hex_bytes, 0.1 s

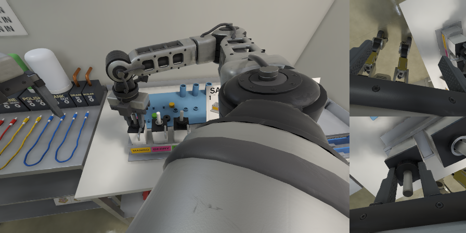R -136 377 337, 0 100 0, 98 0 -20, 34. L -272 204 162, 0 100 0, 49 0 87, 110. Base. Head -61 46. Camera 538, 0 72 70, 100 0 0

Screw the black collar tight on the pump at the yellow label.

7FC8008038008008098F5800800800800800800000800800800800800
